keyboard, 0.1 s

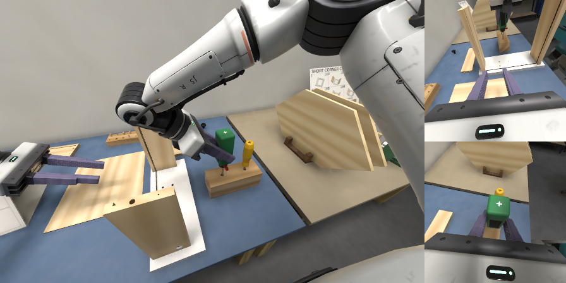R 40 293 303, 66 70 26, 36 0 -93, 42. L -333 328 259, 84 47 27, 30 0 -95, 44. Base. Camera 469, 0 64 77, 100 0 0

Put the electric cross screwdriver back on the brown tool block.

R> f6 x10
